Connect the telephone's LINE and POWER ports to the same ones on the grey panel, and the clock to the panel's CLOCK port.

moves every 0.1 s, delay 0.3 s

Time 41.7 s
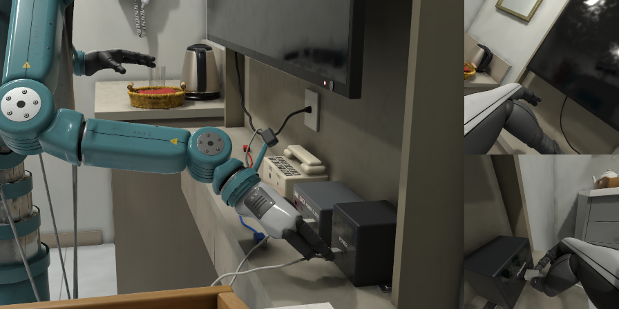C514 R533591462570570515519502402004t515533624i520559626m507545563e423546482 L439544649585518451449512415096t515512623i521394624m504394625e317549631

hold
Re502498497
R502500502501500500500
R500500502502502500500t506517494i500481492
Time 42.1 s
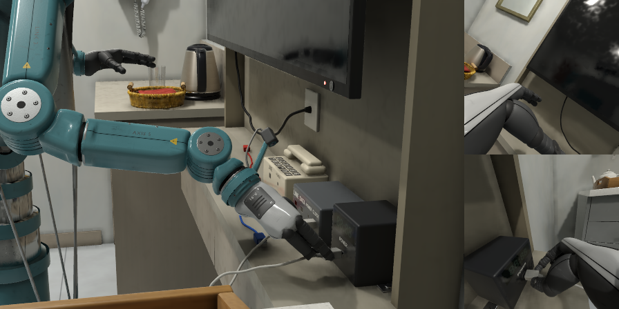C514 R533591462570570515519502402004t515533624i519559625m507545563e423546482 L439545649585518451449512415096t515512623i521394624m504394625e317549631

R497500502503503500500
R495500501503504500500
R496500499503504500500t504519494i503483493
R499500500502503500500t501513496i502488496
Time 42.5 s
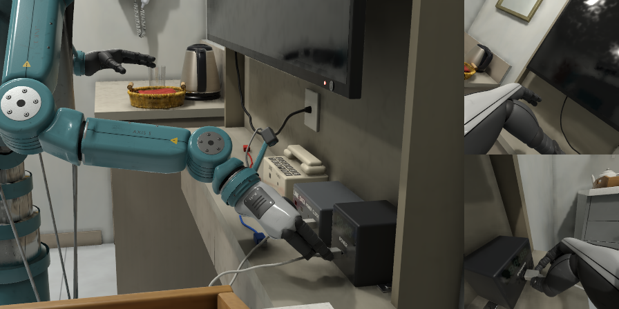C514 R533591462570569515518503402004t516533624i518558625m507545563e423546482 L439545649585518451449512415096t515512623i521394624m504394625e317549631

R501500501t499507498i501493498m500500499
R503500501t498507498
R504501501
R504501501
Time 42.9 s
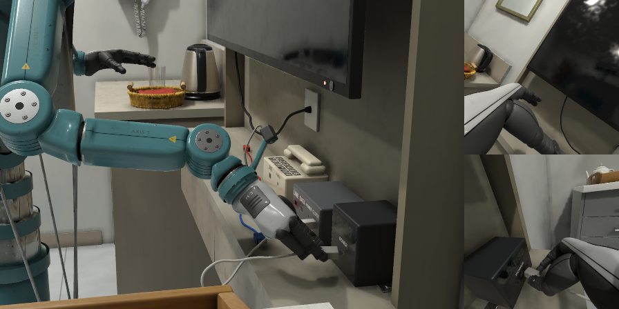C514 R531591463571569514513507401004t520532624i516558625m507545563e422547483 L439545649585518451449512415096t515512623i521394624m504394625e317549631

R504500501t500509498i502489497
R504499501t500511497i502487496m500500501
R504499502t501513496i503485494
R502500501t501516495i503484494
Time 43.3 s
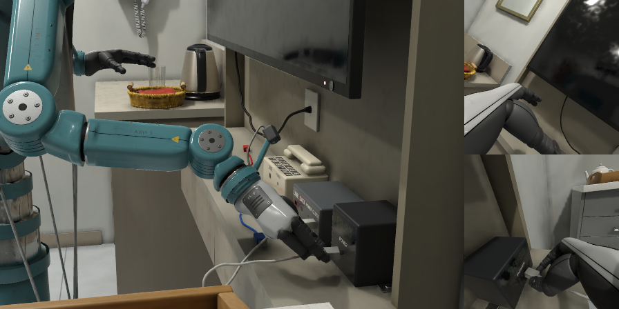C514 R532592463571569514512507401005t518532624i516559625m507545562e423547483 L439545649585518451449512415096t515512623i521394624m504394625e317549631

Rt501518494i503482493
Ri503482493
R501500500
Rt501512496i502487495
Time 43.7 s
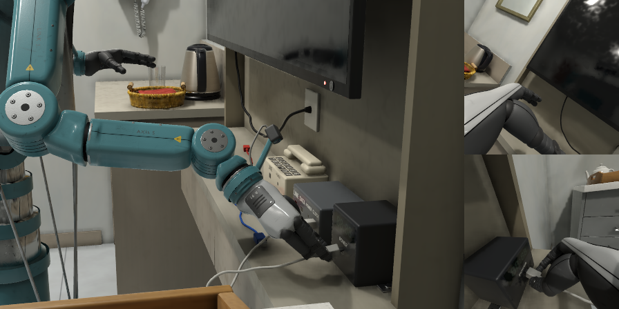C514 R533591463571569514513507401005t517532624i516558625m507545563e424547483 L439545649585518451449512415096t515512623i521394624m504394625e317549631

Rt501514495i501485494
Rt501510497i501489496m500500499
Rt501508498i501492497
hold
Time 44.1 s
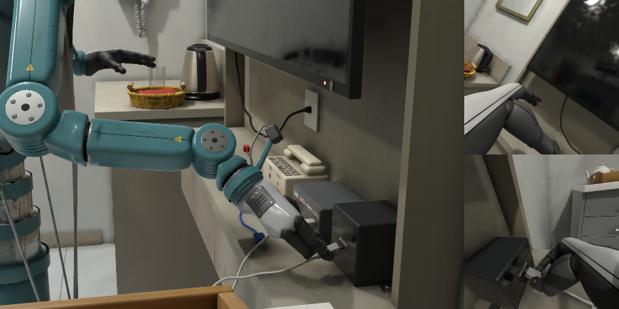C514 R533591463571569514513507401004t517532624i517559625m507545563e424547483 L439545649585518451449512415096t515512623i521394624m504394625e317549631

hold
Ri501492498
hold
hold
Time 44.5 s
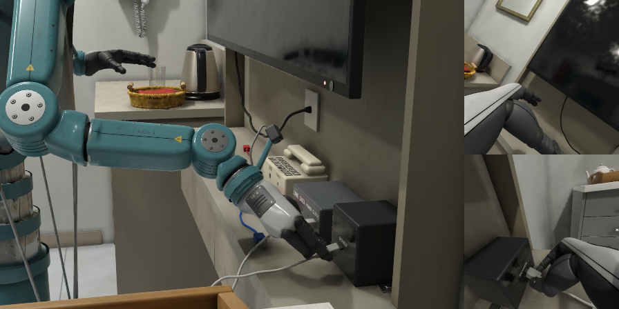C514 R533591463571569514513507401005t517531624i516559625m507545562e424547483 L439545649585518451449512415096t515512623i521394624m504394625e317549631

hold
hold
hold
hold
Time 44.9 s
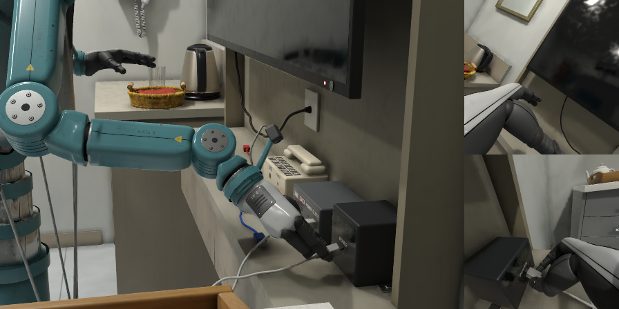C514 R533591463571569514513507401005t517532624i516559626m507545562e424547483 L439545649585518451449512415096t515512623i521394624m504394625e317549631

Rt500508498m500500501
hold
hold
hold
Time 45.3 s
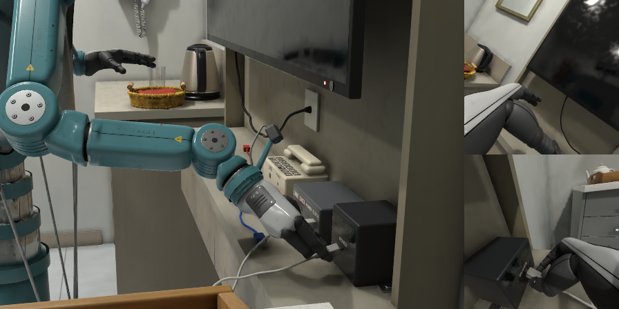C514 R533591463571569514513507401005t517532624i516559626m507545562e424547483 L439545649585518451449512415096t515512623i521394624m504394625e317549631

hold
hold
hold
hold
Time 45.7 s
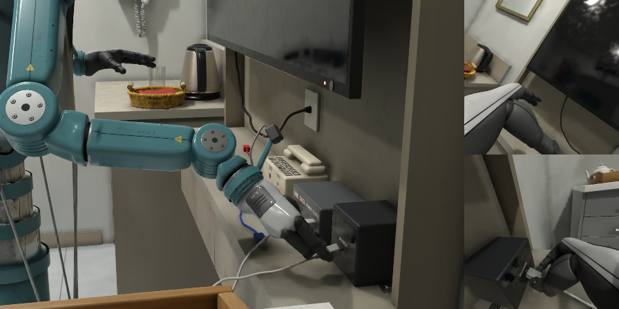C514 R533591463571569514513507401005t516532624i516559626m507545563e424547483 L439545649585518451449512415096t515512623i521394624m504394625e317549631

hold
hold
hold
hold
hold
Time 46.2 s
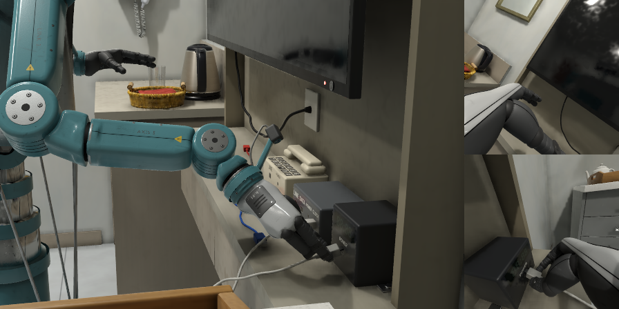C514 R533591463571569514513507401005t516532624i516559626m507545563e424547483 L439545649585518451449512415096t515512623i521394624m504394625e317549631

hold
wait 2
Rt499507498i501491497
hold
hold
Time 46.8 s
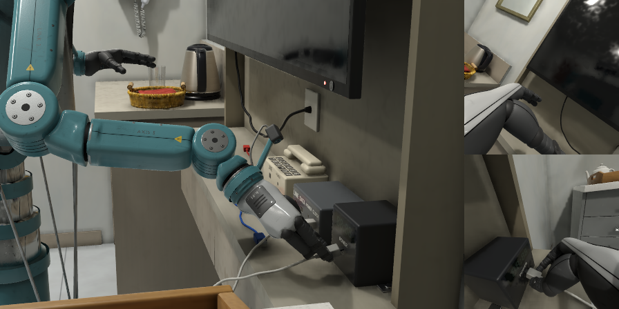C514 R533591463571569514513507401005t516532624i516559626m507545563e424547483 L439545649585518451449512415096t515512623i521394624m504394625e317549631

hold
hold
hold
hold
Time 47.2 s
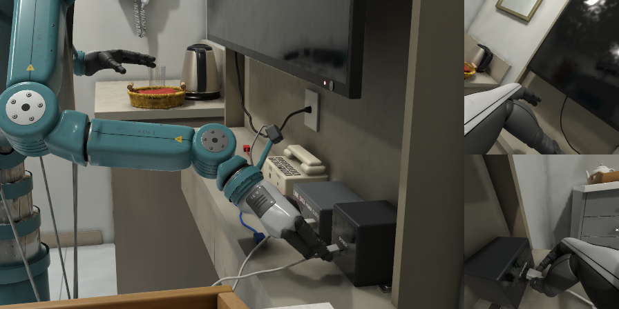C514 R533591463571569514513507401005t515531624i516559625m507545563e424547483 L439545649585518451449512415096t515512623i521394624m504394625e317549631

R499500500
R497500499
R494500498t501507498i501492497
R492500498499499500500
R493500499498497500500i501493498
R494500499496495501500
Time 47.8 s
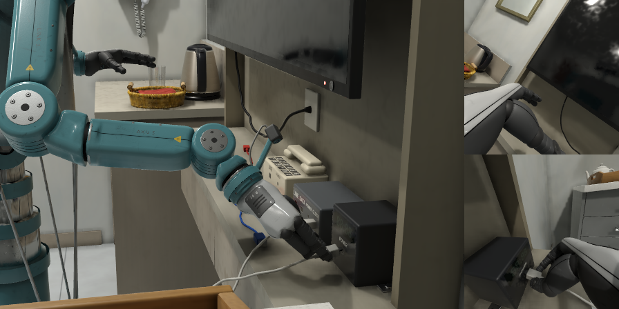C514 R533591463571569514513507401005t515531624i516559625m507545563e423547483 L439545649585518451449512415096t515512623i521394624m504394625e317549631

R497500499495495501500
R499500499496496501500
R500500500497498500500
R500500500499499500500
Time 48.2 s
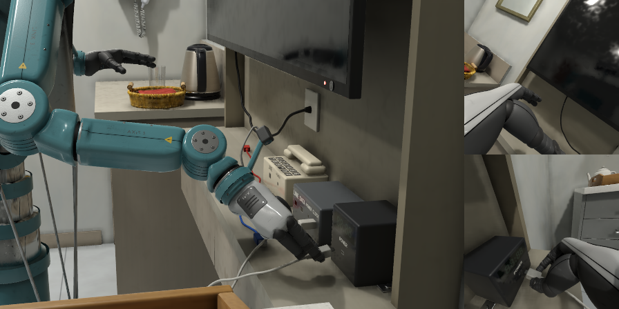C514 R530591462570570515518503402006t516531624i516559625m507545563e420546482 L439545649585518451449512415096t515512623i521394624m504394625e317549631

hold
hold
hold
Rt500506499m500500501
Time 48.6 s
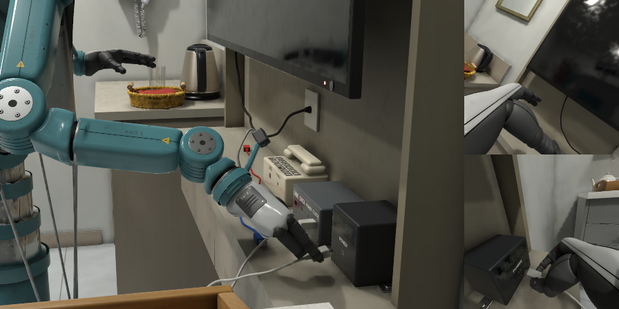C514 R530591462569571514520500402006t516531624i516559625m507545563e420545481 L439545649585518451449512415096t515512623i521394624m504394625e317549631

hold
hold
R502500501499501503500t501508498i501492497
R503499501497502507500m500500499e511496494
R506498502495502511500t501509498i501491497
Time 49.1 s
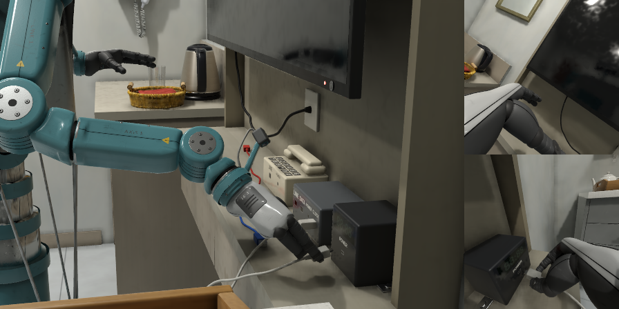C514 R530591462569571514520500402006t515531624i516559625m507545563e420545481 L439545649585518451449512415096t515512623i521394624m504394625e317549631

R507498502495503514500
R507498502495503513500
R506498502496502510500
R505499501498501506500
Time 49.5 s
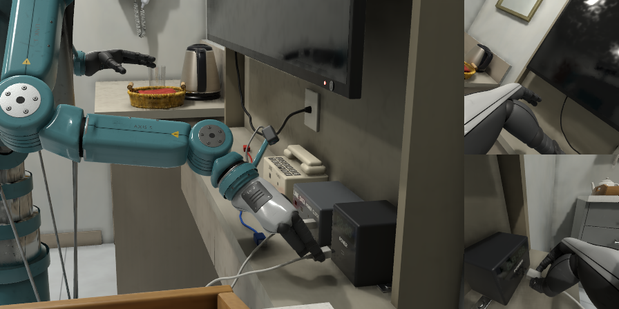C514 R531591462563577510518498402006t516531624i516558625m507545563e424544480 L439545649585518451449512415096t515512623i521394624m504394625e318549631

R504500501
R504500500
R503500500
R503500501
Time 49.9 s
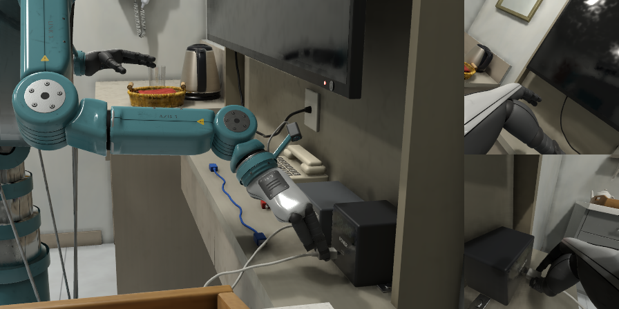C514 R533591463551586504516495401005t516531624i516558625m507545563e432543479 L439545649585518451449512415096t515512623i521394624m504394625e318549631

Rt502510497i502490497
R503500501t502512496i502488496
Rt502514496i502486495
R503500501t503516495i503484494
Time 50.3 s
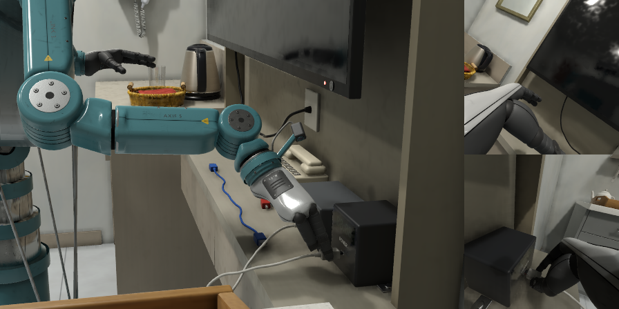C514 R534591463550586504516495401005t515531624i516558625m507545563e433543479 L439545649585518451449512415096t515512623i521394624m504394625e318549631

R503500501t503517494i503482493
Rt504519494i504481492
R504500501
hold
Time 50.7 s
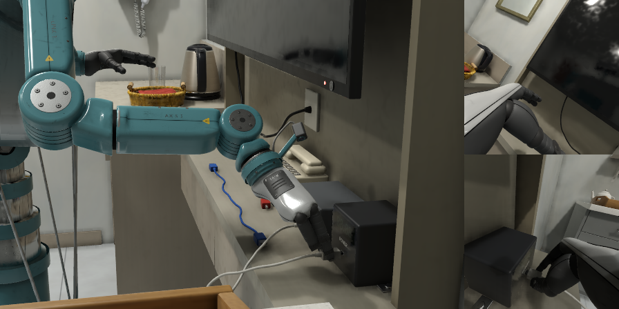C514 R534591463550586504516495401005t515532624i516559625m507545563e434543479 L439545649585518451449512415096t515512623i521394624m504394625e318549631

Ri501480492
hold
hold
R504500503503503500500t507526489i503471485
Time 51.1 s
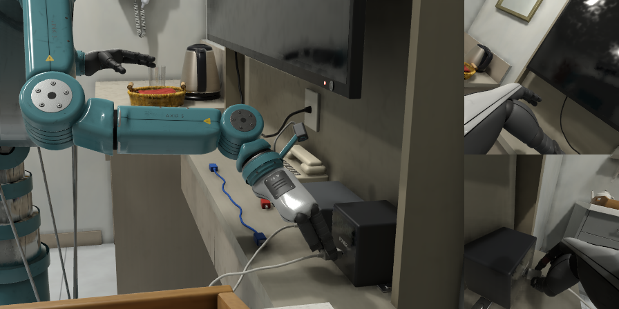C514 R534591462550587503515495401004t514533624i520559625m507545563e434543479 L439544649585518451449512415096t515512623i521394624m504394625e318549631

R504500504506506501500t507532485i504466481
R504500504507507501500t508533485e510500504
R504500503507507501500e510500503
R506499503505505500500
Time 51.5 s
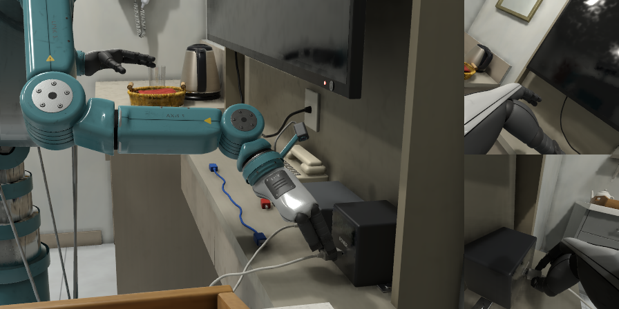C514 R534591463550587504513496401003t514533624i518559626m507545563e435543480 L439544649585518451449512415096t515512623i521394624m504394625e318549631

R508499503503503500500
R508499503500500500500
R508500503498499500500
R508500503502501499500
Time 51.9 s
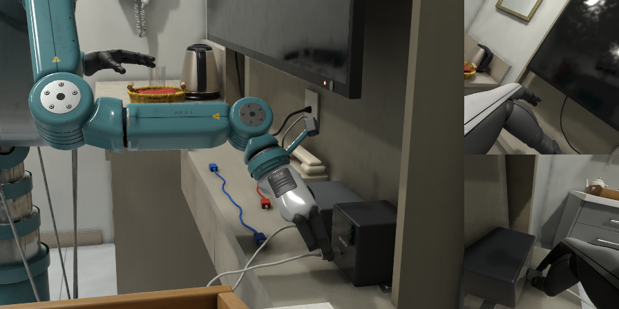C514 R535591464548587507504505400003t514533624i516558625m507545563e438544481 L439545649585518451449512415096t515512623i521394624m504394625e317549631

R508500503506504498500t510533485
R508500503504502498500
R507499503499498499500
R504500501497496499500t506533484
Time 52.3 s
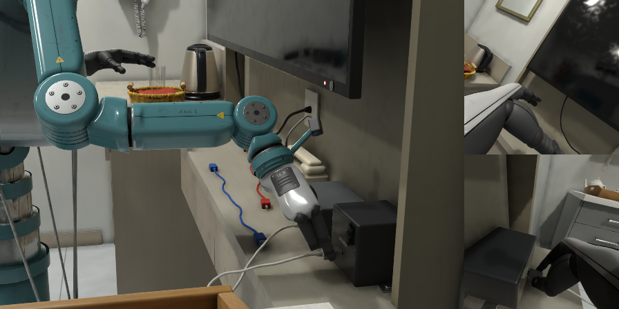C514 R535591464547588506502506400003t513534624i516559625m507545563e439544482 L439544649585518451449512415096t515512623i521394624m504394625e317549631

R500500499497495498500
hold
R500500500
Rt505530487i506469484
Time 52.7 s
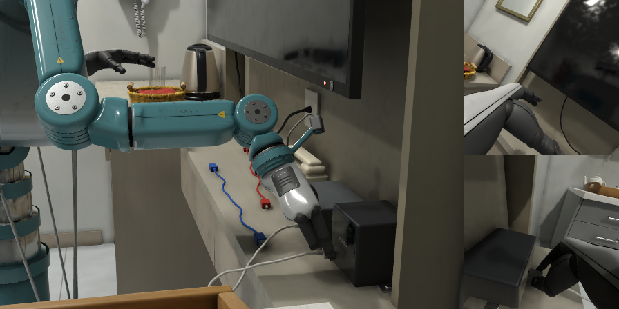C514 R535591464548588507502507400003t514534624i516559625m507545563e439544482 L439544649585518451449512415096t515512623i521394624m504394625e317549631

Rt506533485i507466482
Rt505529487i506470485
Rt505525490i505474488
R499501500t503517494i503481492m500501498
R498500500t503510497i502488496
R498500499t502507498i502491497
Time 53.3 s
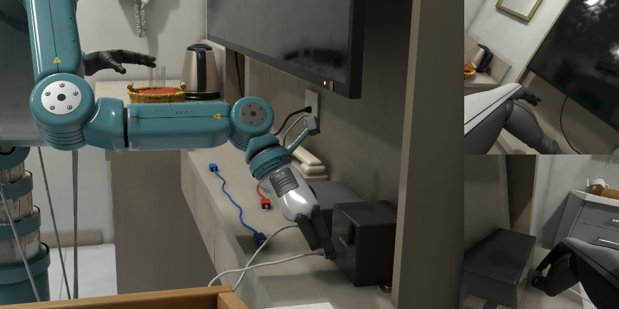C514 R535591464549587507505505400003t513534624i516559625m507545563e437544481 L439545649585518451449512415096t515512623i521394624m504394625e317549631

R498500499t501507498m500500501
Rt500509497
Rt500511497i501490497
Rt500512497i501489497
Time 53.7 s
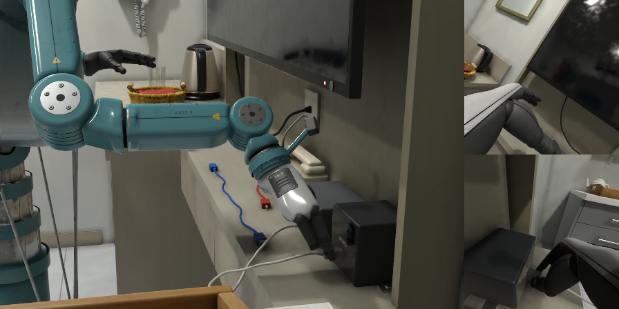C514 R535591464549587507505505400005t514532624i516559625m507546561e437544481 L440545649585518451449512415096t515512623i521394624m504394625e317549631

Rt500510497i501491497
Rt500503499i501497499
Rt500499500i500501500
Rt500499500
R499499500t500498500i500502500
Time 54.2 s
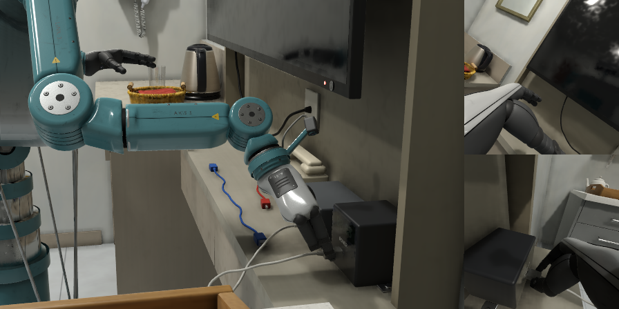C514 R535591464549587507505506400006t515531624i516559626m507546562e437544481 L440545649585518451449512415096t515512623i521394624m504394625e317549631

Rt500498500i500503500
Rt500497500
Rt500498500i499504500m500500502
Rt501500500m500499505
Rm499499506
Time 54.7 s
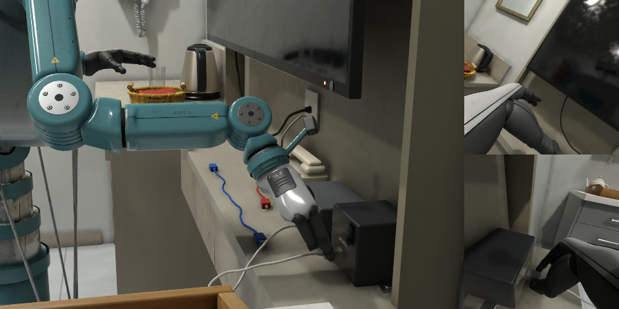C514 R534591463549587507505505400009t515529624i516561626m507546562e437544481 L439545649585518451449512415096t515512623i521394624m504394625e317549631

hold
Rm500497505
R500499500m500498505
R499497500
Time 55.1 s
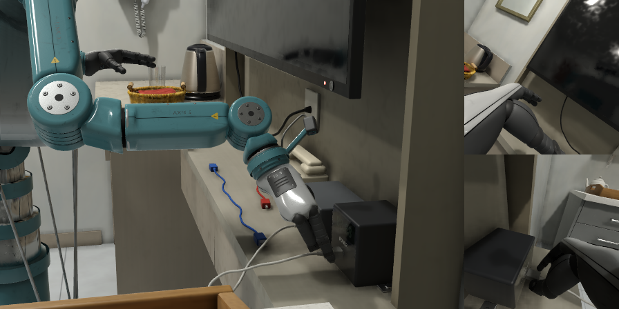C514 R535591463549587507505505400012t515528624i516565626m507545566e437544481 L439545649585518451449512415096t515512623i521394624m504394625e317549631

R497494500499500500500
R495491501498498501500m500501502
R493490502497496502500
R491491504495493504500
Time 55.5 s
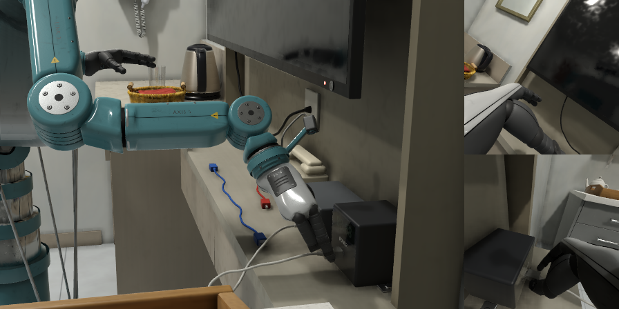C514 R534590464549587507505505400011t515528624i516565626m506542572e436544481 L439545649585518451449512415096t515512623i521394624m504394625e317549631

R489493507493491505500e492491489
R489496509491489507500
R489499510490488507500
R489500512490487508500
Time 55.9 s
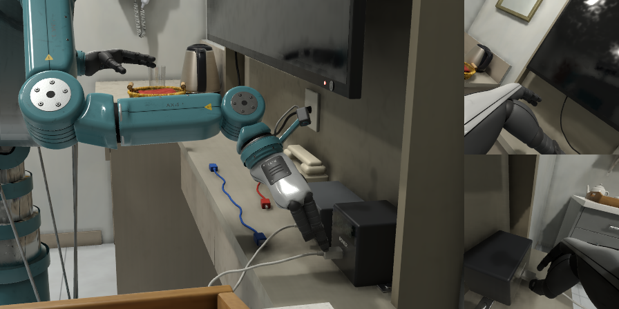C514 R531586464546589506510501401011t515528624i516565626m506543574e434542478 L439545649585518451449512415096t515512623i521394624m504394625e317549631

R489500512490487508500
R490500512490486508500
R490500512490486508500
R490499512489487508500e501488490
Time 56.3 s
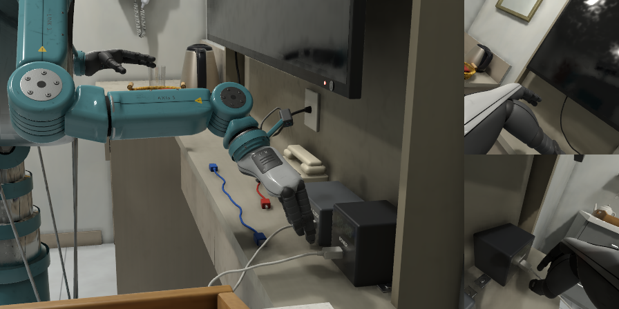C514 R526586469536593500528489405011t515528624i516565626m506543574e431538474 L439545649585518451449512415096t515512623i521394624m504394625e317549631

R491499512489487507500e503488490
R493499512490487507500
R493499513490487508500
R494499513490487508500
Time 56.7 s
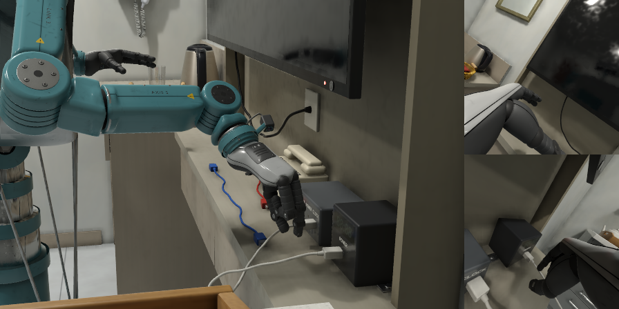C514 R521585474525596489550478416011t515528624i516565626m506543574e430533469 L439545649585518451449512415096t515512623i521394624m504394625e317549631

R494499513490487508500
R495499513490487508500
R495499514489487508500
R495499514489487508500e512489495
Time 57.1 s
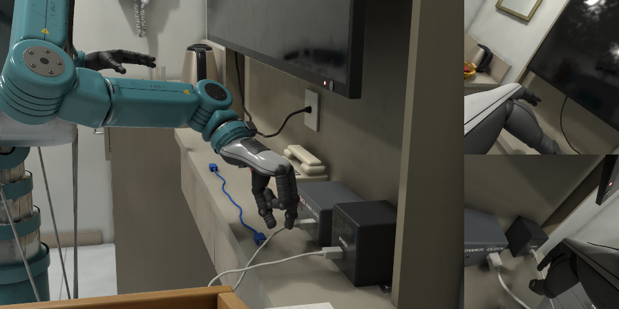C514 R518585478518596480566473430011t515528624i516565626m506543574e432530467 L439545649585518451449512415096t515512623i521394624m504394625e318549631

R496498513490487508500e513488495
R496499513490487508500e513490497
R496499514490487508500e513492498
R497499514490487508500e514492499
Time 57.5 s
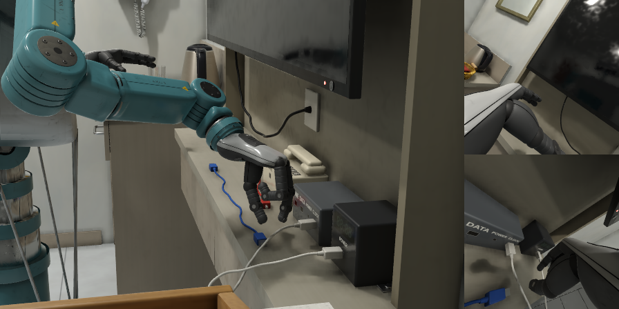C514 R516584484512594468581472449011t515528624i516565626m506543574e436526465 L439545649585518451449512415096t515512623i521394624m504394625e317549631

R497500514490487508500
R496500514490487507500
R496500514490487507500
R497500514489487508500
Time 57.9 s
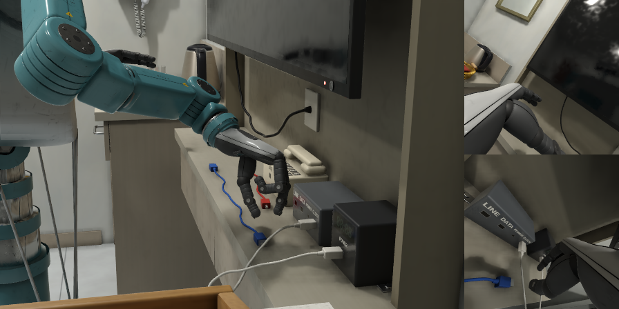C514 R514584489509589456592476470011t515528624i516565626m506543574e442522464 L439545649585518451449512415096t515512623i521394624m504394625e317549631

R497500514489486508500
R497500514490486508500
R497500513490487508500
R497501512491489507500
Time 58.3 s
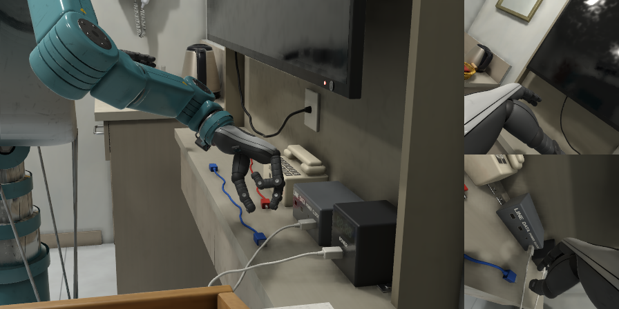C514 R512584494509582444598483492011t515528624i516565626m506543574e447521466 L439545649585518451449512415096t515512623i521394624m504394625e317549631

R497501510493491506500
R498501507495494504500
R499500505497496502500
R499500502499498501500
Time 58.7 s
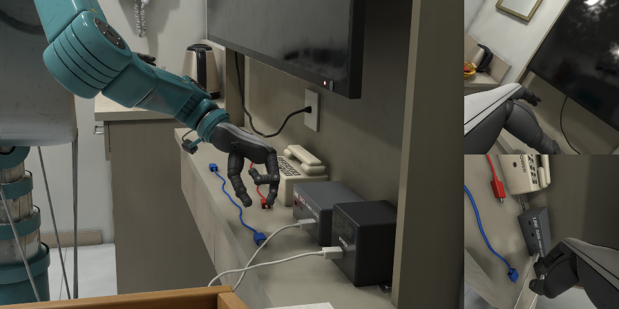C514 R511583500512574434599495512011t515528624i516565626m506543574e451521467 L439545649585518451449512415096t515512623i521394624m504394625e317549631

hold
hold
R500500500500500500500
R500501500t500498500i500502500
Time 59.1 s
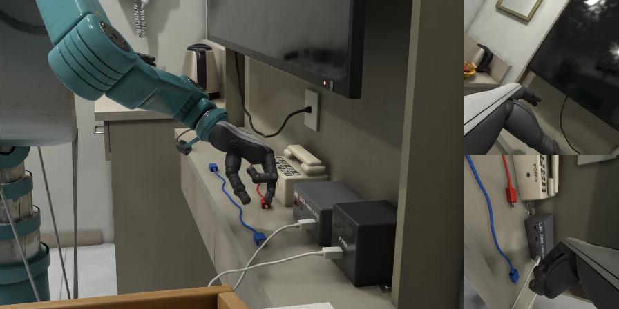C514 R511583502514571431598499519011t515528624i516565626m506543574e452522468 L439545649585518451449512415096t515512623i521394624m504394625e317549631

R500505499t500497500i500503500
R501510498
R501516495
R502521493
R501523494499499501500
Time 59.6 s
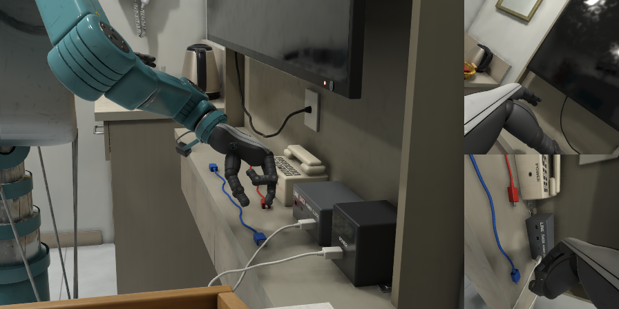C514 R510585501514571431598500519014t515526624i516567626m506543574e451522468 L439545649585518451449512415096t515512623i521394624m504394625e317549631

R501520496
R501516497500500500500
R500512498
R500508499
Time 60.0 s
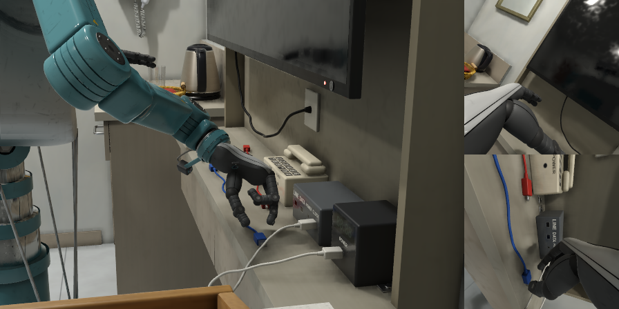C514 R511593499514570430598501520015t515525624i516568626m506543574e449526469 L439545649585518451449512415096t515512623i521394624m504394625e317549631

R500505499
hold
hold
hold
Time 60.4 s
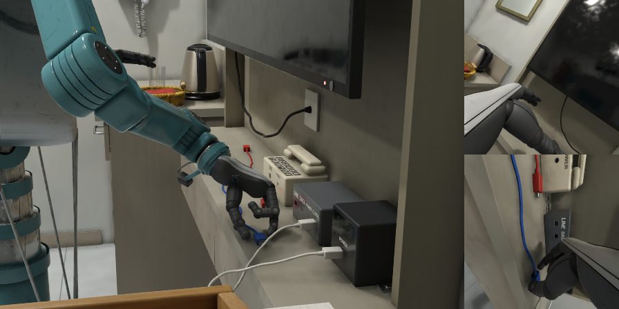C514 R511598498514570430598500520016t515525624i516568626m506543574e448528471 L439545649585518451449512415096t515512623i521394624m504394625e317549631

Ri499500500
R500501499
Re503497499
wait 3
R499500500t500505500i500493500
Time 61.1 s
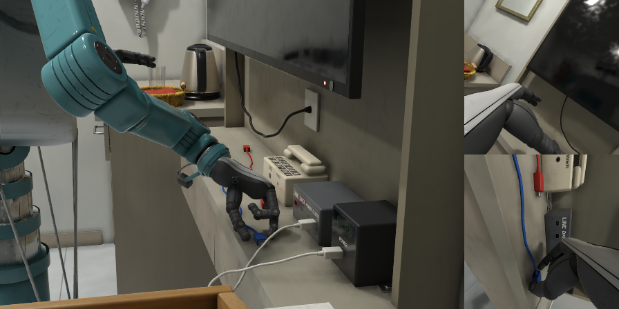C514 R511598498514571430598500520015t515525624i515568626m506543574e448528471 L439545649585518451449512415096t515512623i521394624m504394625e317549631

R497499500500499500500
Ri501493500
Rt500504500i501493499
Rt500504500i501493500
R500500500t500499500i500497500
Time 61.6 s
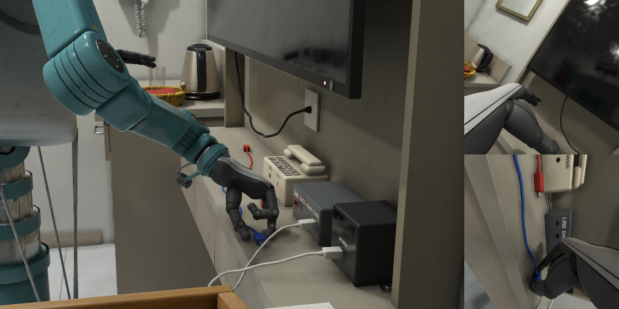C514 R511598498514571431598500520010t515528624i515564626m506543574e449528470 L439545649585518451449512415096t515512623i521394624m504394625e317549631

R500500499t501506498i501493497m500500499
R500500499t501514495i502487494m500500497
R500497500t502520494i503483493
R501493502500499500500t502518494i503484494m500500497
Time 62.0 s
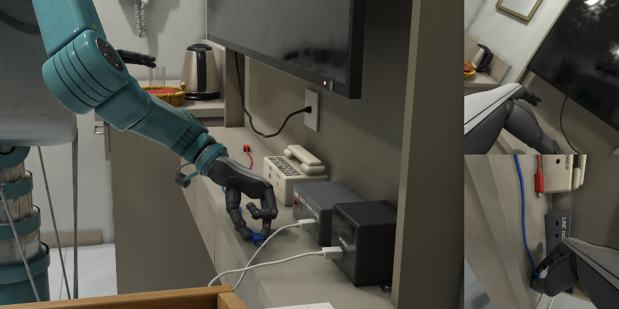C514 R510598498514571431598500520006t515530625i516559627m506543574e449527470 L439545649585518451449512415096t515512623i521394624m504394625e317549631

R503488505500496500500m500500497
R504484507500493500500i503483493m500500497
R505483509500490500500m500500497
R505484511500487500500
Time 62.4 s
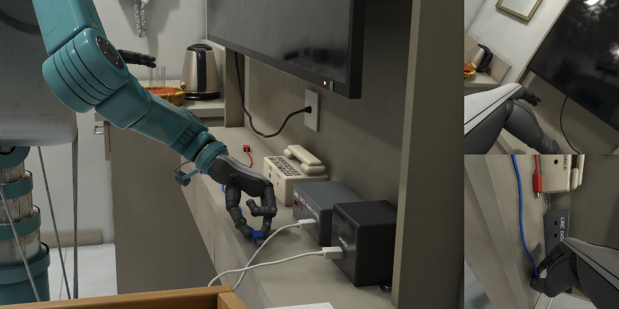C514 R511597498515571431598500521004t515532624i516558625m506543571e449526470 L439545649585518451449512415096t515512623i521394624m504394625e317549631

R503488510500484500500m500500497
R501493508500482500500
R500496507500481501500
R500497506500481500500m500500497
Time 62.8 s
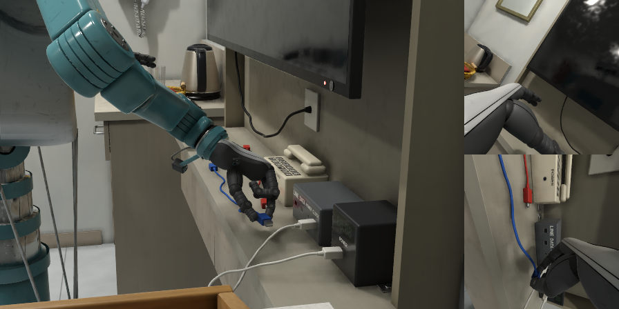C514 R513590502525571433594500535004t515532624i516558625m507544568e452520467 L439545649585518451449512415096t515512623i521394624m504394625e317549631

R500498505500481500500
R500498505500481500500
R501498506500481500500m500501499
R501499505500481500500
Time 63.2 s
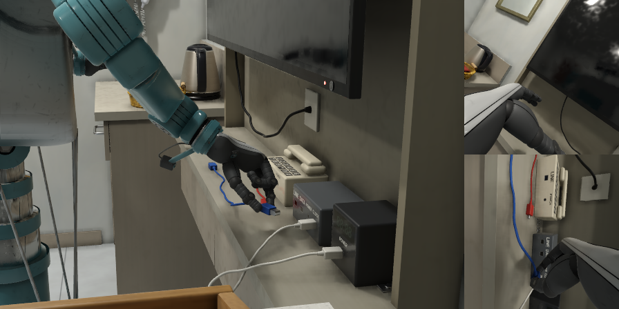C514 R514587505542570442581500559004t515532624i516558625m507544565e456508464 L439545649585518451449512415096t515512623i521394624m504394625e317549631

R500499505500482501500
R500498505500482501500
R500498505500481500500
R501498504500481500500
